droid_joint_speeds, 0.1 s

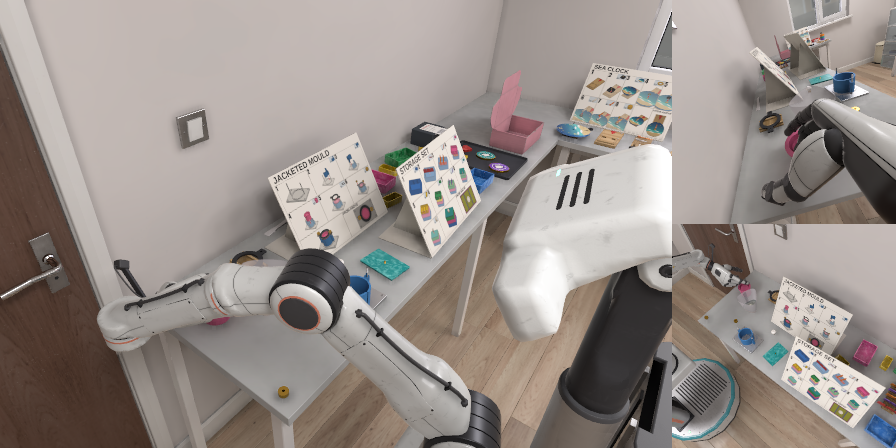R joints -21 40 81 -91 90 156, 782 6 96, 70 -35 -62, -44 -90 1, 70, tips 21 4 177, 22 129 178, 8 62 105, -14 57 94, -30 55 85. Torso joints 368. Base. Camera -31 475 879, 50 -66 -56, -80 -61 1

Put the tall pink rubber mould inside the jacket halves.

[-0.05, -0.01, -0.20, -0.01, 0.44, -0.26, 0.49, 0.000, 0.000, 0.000, 0.000, 0.000, 0.000, 0.000, 0.000, 0.000, 0.000, 0.000, 0.000, 0.000, 0.000, 0.000, 0.001, 0.000, 0.000, 0.00]
